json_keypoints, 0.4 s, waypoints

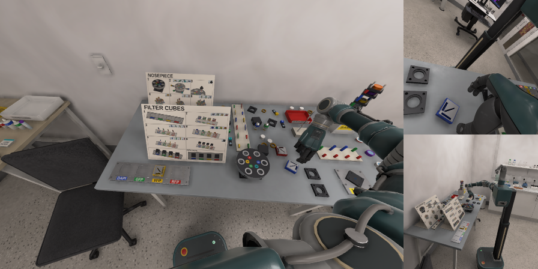R 335 -557 121, -1 1 -100, -65 76 1, 65, tips 15 7 125, 24 87 126, 6 87 126, -10 40 66, -22 39 60. Base. Head -14 51. Camera 126 -26 678, 61 -15 -78, -24 -97 0
{"arm": {"points": [335.5, -558.3, 241.0, 362.1, -589.9, 120.5, 307.0, -524.8, 121.5], "thumb": [15.0, 6.6, 124.6], "index": [23.6, 87.0, 125.8], "middle": [6.5, 86.8, 125.6], "ring": [-9.6, 40.3, 65.7], "little": [-21.5, 39.1, 59.8]}, "base": [0.0, 0.0, 0.000], "head": [-0.244, 0.890]}

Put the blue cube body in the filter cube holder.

{"arm": {"points": [333.3, -564.7, 189.8, 359.4, -598.5, 69.7, 306.2, -531.0, 69.9], "thumb": [14.9, 6.9, 124.6], "index": [23.6, 87.2, 125.8], "middle": [6.4, 87.0, 125.6], "ring": [-9.7, 40.4, 65.4], "little": [-21.4, 39.1, 59.8]}, "base": [0.0, -0.1, 0.000]}
